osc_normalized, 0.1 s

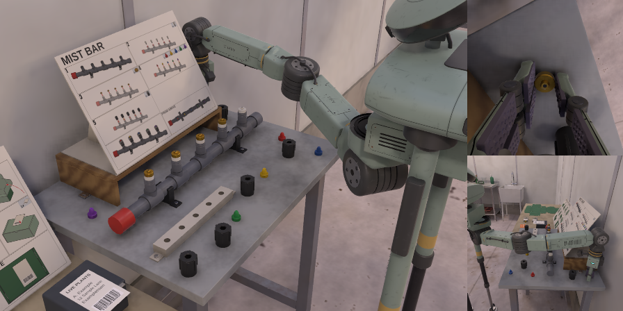R 876 -220 20, 0 0 -100, -42 -91 0, 20. Base. Camera -69 1019 798, 47 -71 -53, -83 -55 0

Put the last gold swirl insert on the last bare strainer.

[-0.031, 0.002, 0.088, 0.000, 0.000, 0.028, 0.82, 0.000, 0.000, 0.000]
